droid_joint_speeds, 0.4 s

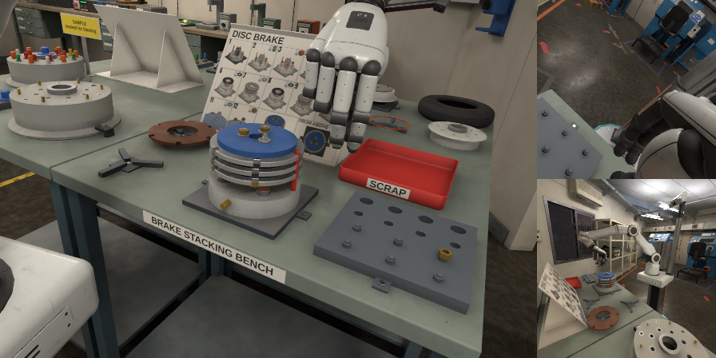R joints 31 40 66 -71 140 97, 485 -354 1063, -3 2 -100, -100 5 3, 19, tips 21 46 177, 34 87 178, 9 87 178, -14 57 94, -30 55 85. Torso joints 562. Base. Camera -93 -377 1264, 86 22 -46, 28 -96 7

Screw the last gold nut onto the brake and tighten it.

[0.20, 0.00, 0.32, 0.16, -1.27, -0.17, 0.86, 0.000, 0.000, 0.000, 0.000, 0.000, 0.000, 0.000, 0.000, 0.000, 0.000, 0.000, 0.000, 0.000, 0.000, 0.000, 0.000, 0.000, 0.000, 0.000]
